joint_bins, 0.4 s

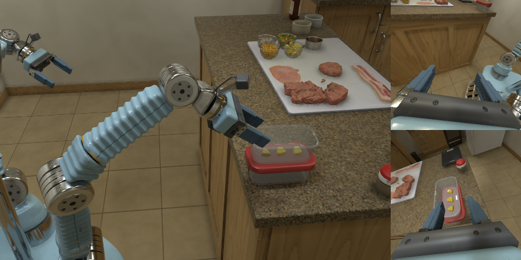R joints 33 -14 14 63 153 -69 18, 371 -541 1091, 61 -53 -59, -71 -69 -12, 55. L joints -21 -10 -40 87 36 94 87, 389 303 948, 30 -82 -49, -95 -30 -8, 94. Torso joints 254. Camera -238 -854 1566, 63 52 -58, 63 -77 0

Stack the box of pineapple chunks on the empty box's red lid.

103 107 124 146 114 117 141 255 128 128 128 128 128 128 128 255 128
